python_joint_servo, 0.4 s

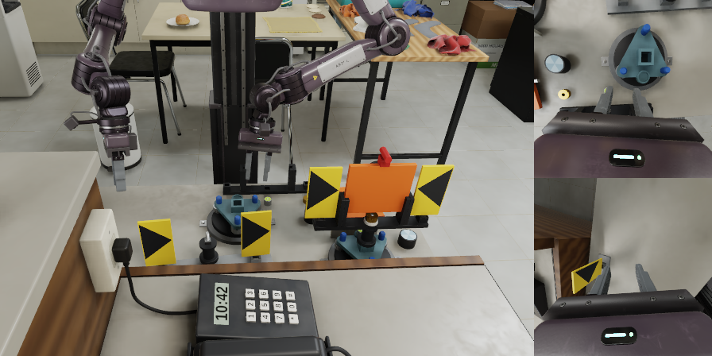R joints -25 23 4 114 -42 -61 -58, 377 -269 172, 34 0 -94, -89 -34 -32, 44. L joints 7 39 -75 109 -1 -64 -105, 266 56 107, 29 -10 -95, -11 -99 7, 36. Torso joints 931. Base. Camera 1193 -2 764, -81 7 -58, 7 100 3
right.servo_j([-0.441, 0.401, 0.068, 1.997, -0.732, -1.066, -1.006])
right.gripper.move(0.044)
left.servo_j([0.115, 0.684, -1.316, 1.910, -0.009, -1.110, -1.841])
left.gripper.move(0.036)
torso.move(0.931)
base.move(0.000, 0.000, 0.000)

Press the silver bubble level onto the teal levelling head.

right.servo_j([-0.439, 0.400, 0.068, 1.995, -0.732, -1.067, -1.006])
left.servo_j([-0.123, 0.494, -0.809, 1.743, -0.592, -1.185, -1.701])
